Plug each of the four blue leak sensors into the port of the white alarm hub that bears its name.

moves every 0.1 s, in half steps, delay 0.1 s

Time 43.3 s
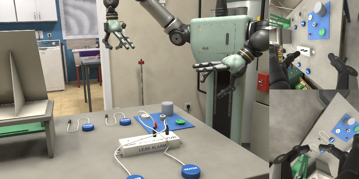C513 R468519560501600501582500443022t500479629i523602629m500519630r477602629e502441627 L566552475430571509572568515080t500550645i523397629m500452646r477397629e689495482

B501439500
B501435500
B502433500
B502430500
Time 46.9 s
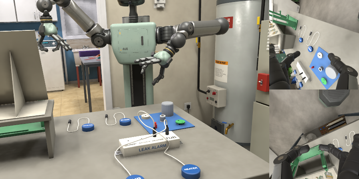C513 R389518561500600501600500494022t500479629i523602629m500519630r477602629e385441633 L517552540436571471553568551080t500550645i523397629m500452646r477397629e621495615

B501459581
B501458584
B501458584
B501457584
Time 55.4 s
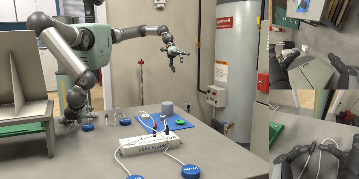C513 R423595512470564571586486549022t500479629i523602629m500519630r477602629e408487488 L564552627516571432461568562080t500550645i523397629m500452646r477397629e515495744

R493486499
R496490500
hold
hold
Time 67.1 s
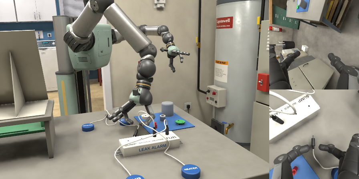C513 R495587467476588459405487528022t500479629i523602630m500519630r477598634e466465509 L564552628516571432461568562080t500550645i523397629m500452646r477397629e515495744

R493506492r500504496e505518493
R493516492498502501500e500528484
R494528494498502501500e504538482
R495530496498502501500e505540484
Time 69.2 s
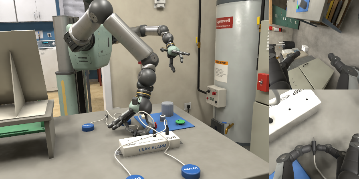C513 R494595465474587458405487530010t500485629i523602630m500512631r477600632e465476503 L564552628516571432461568562080t500550645i523397629m500452646r477397629e515495744

Rt500509494i500499501m500485490r500501499
Rt500517487i500496503m500474479r500498502
Rt500521484i500493506m500470473r500495504
Ri500494505r500494505
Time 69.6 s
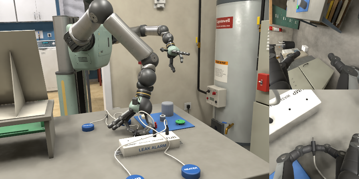C513 R494595465474587458405487530007t500486628i523599632m500510630r477598634e465476503 L564552628516571432461568562080t500550645i523397629m500452646r477397629e515495744

Rt500522484i500494505m500468473r500494505
R498496501t500519487i500493505m500472478r500493505
R498494501t500515490i500492505m500475483r500493505
R498488501t500512492i500494504m500480486
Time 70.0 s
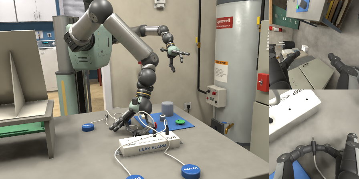C513 R494595465475587458405487530006t500487629i523591639m500511631r477589640e465476503 L564552627516571432461568562080t500550645i523397629m500452646r477397629e515495744

R498482501t500511493i500495503m500481487r500499501
R497478502i500496502r500501499
R497476502
R498476501
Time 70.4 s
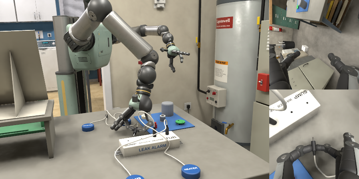C513 R494591466475587458405487530006t500486629i523584643m500510631r477586642e463473503 L564552627516571432461568562080t500550645i523397629m500452646r477397629e515495744

R500478500i500497501
R500484500
R498488501i500497501
R498492501i500496501r500505497
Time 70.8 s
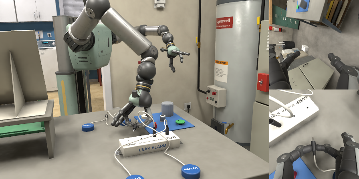C513 R494588466475587458405487530006t500486629i523581644m500510631r477584643e462471503 L564552628516571432461568562080t500550645i523397629m500452646r477397629e515495744

hold
hold
R488484495501502497500
R475468489502504492500
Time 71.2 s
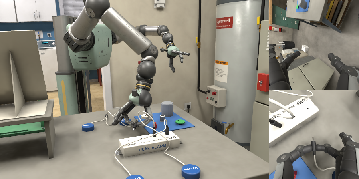C513 R494587465475587458405487530006t500486629i523577645m500510631r477588641e460470503 L564552628516571432461568562080t500550645i523397629m500452646r477397629e515495744

R458446478510510481500
R446430466516516471500e347484453
R454438459521520465500e341512454
R468452456525522463500t500513492m500479485
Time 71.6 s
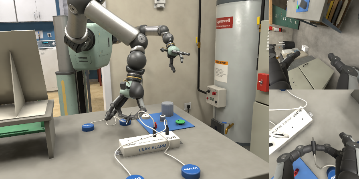C513 R486576460486594468407499537006t500486629i523577645m500510631r477589640e431467494 L564552628516571431461568562080t500550645i523397629m500452646r477397629e515495744

R485462453528524461500t500515490m500476481
R496472452534528458500t500517488m500473477
R504482454540530457500t500519486m500470474
R510492457544530459500
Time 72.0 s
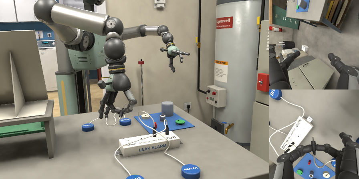C513 R484569451513599492419515557006t500486629i523577645m500510631r477589640e410480490 L564552627516571431461568562080t500550645i523397629m500452646r477397629e515495744

R517500461546528463500t500522483m500468469
R522504467547526464500t500519486i500500501m500470474
R528508473549526468500t500522483m500468469
R531512478546522472500t500523481m500466465e544514493
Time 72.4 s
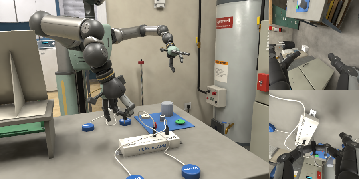C513 R490570443541589520438511577006t500486629i523578645m500510631r477589640e414489487 L564552627516571432461568562080t500550645i523397629m500452646r477397629e515495744

R533518486540518477500
R534524495528510484500
R532532500517506490500
R524528505
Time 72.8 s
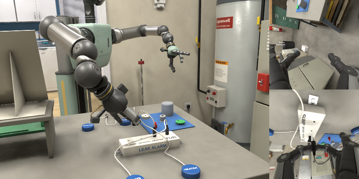C513 R497575440555575536447497585006t500487629i523577646m500510631r477589640e422495486 L564552627516571432461568562080t500550645i523397629m500452646r477397629e515495744

R513518507t500521483m500467469
Rt500519485i500499500m500470473r500499500
Rt500516489i500497501m500473479r500497502
R498498504t500513491i500496501m500478483
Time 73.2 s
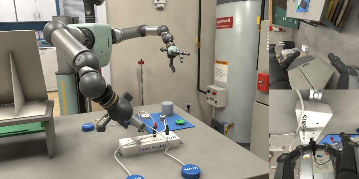C513 R500578440556574537448497585006t500487629i523576646m500510631r477587641e423496486 L564552627516571432461568562080t500550645i523397629m500452646r477397629e515495744

Rt500511493i500498501m500481486r500497502
Ri500501500r500501500
hold
Ri500502499r500502498
hold
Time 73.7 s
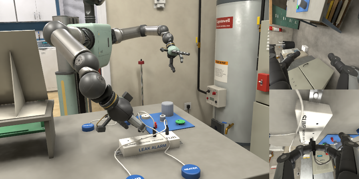C513 R500579440557574537448497586006t500486629i523576646m500510631r477586642e423496486 L564552627516571432461568562080t500550645i523397629m500452646r477397629e515495744

hold
hold
hold
R500494504t500513492i500501499m500480487r500506497
hold
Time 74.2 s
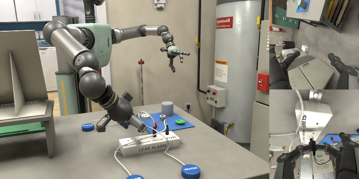C513 R500579440557574537448497586006t500486629i523576646m500510631r477584643e423496486 L564552627516571432461568562080t500550645i523397629m500452646r477397629e515495744

R498496504
Ri500501500r500501499
Rr500498501
Rr500497502
R501498506r500496502
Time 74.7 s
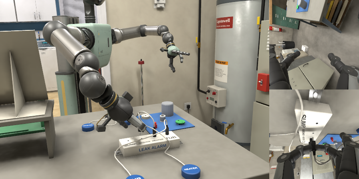C513 R500578440557574537448497586006t500486629i523578645m500510631r477586641e423496486 L564552627516571432461568562080t500550645i523397629m500452646r477397629e515495744

R506502510
R506508510
R502514508r500498501
R498516505502500499500
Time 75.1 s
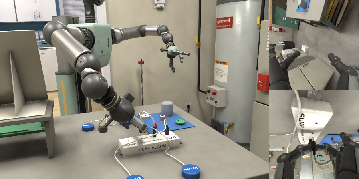C513 R501581442556574537448497585006t500486629i523578645m500510631r477583643e423497486 L564552627516571432461568562080t500550645i523397629m500452646r477397629e515495744

R498514504r500497501
R499510503500500500500
R499504503
Rt500515490m500476483r500498501
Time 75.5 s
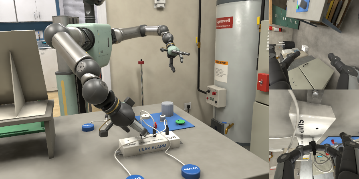C513 R501583442557573538448496585006t500486629i523578645m500510631r477580644e424499486 L564552627516571432461568562080t500550645i523397629m500452646r477397629e515495744

R498500504t500518488m500473479
Rt500520486m500470475
Rt500522484m500467471
Rt500524481m500465467
Rt500525480m500464465
hold
R498504504m500464464
R498508504
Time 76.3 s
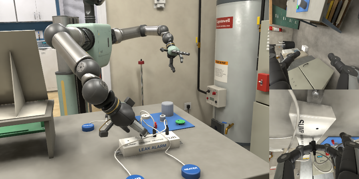C513 R501583442557573537448496585006t500487629i523578645m500511631r477578645e424499486 L564552627516571432461568562080t500550645i523397629m500452646r477397629e515495744

R498512504
R495512503
R495512503
R495514503
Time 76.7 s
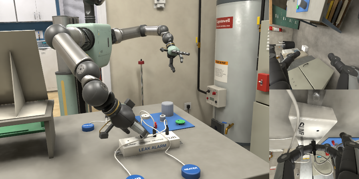C513 R501585442557573537448497585006t500487629i523578645m500511631r477578645e424500486 L564552628516571432461568562080t500550645i523397629m500452646r477397629e515495744

R495516503
R495518503
hold
R495514503
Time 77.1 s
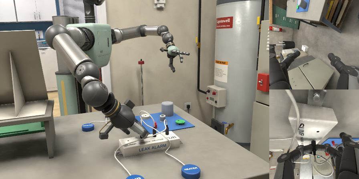C513 R501586442557573537448497585006t500487629i523578645m500511631r477578645e425501486 L564552628516571431461568562080t500550645i523397629m500452646r477397629e515495744

hold
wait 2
R495506503
R497502502
R498498504
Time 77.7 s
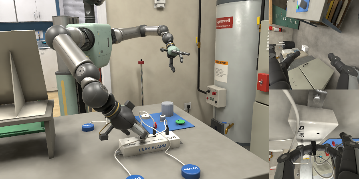C513 R501586442557573537448497585006t500487629i523578645m500511631r477578645e425500486 L564552628516571432461568562080t500550645i523397629m500452646r477397629e515495744

R498496504
hold
hold
Rt500523482i500498501m500466469r500498501
Rt500520485i500494502m500469474r500495502
